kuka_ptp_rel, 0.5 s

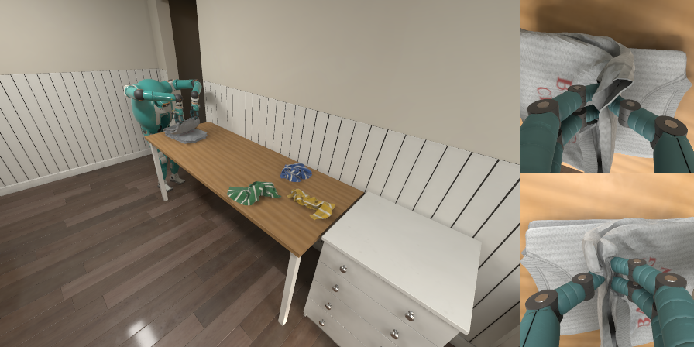R joints 97 44 -83 77 106 -88 -127, 498 -121 966, -16 0 -99, -99 1 16, 3, tips 0 -10 144, 12 10 146, -12 10 146. L joints 102 37 -89 72 -69 84 52, 502 68 968, -16 -1 -99, 99 -1 -16, 1, tips 0 8 143, 12 -10 146, -12 -10 146. Torso joints 485. Base. Camera 2148 -1438 1666, -42 74 -52, 85 52 5

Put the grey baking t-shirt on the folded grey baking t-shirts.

R: PTP_REL {A1 -1.52, A2 -3.63, A3 -1.68, A4 -7.86, A5 -1.60, A6 2.57, A7 -4.99}
R: GRIP(0.0)
L: PTP_REL {A1 -2.05, A2 -4.48, A3 -1.01, A4 -8.59, A5 -2.04, A6 -1.24, A7 -4.42}
L: GRIP(0.0)
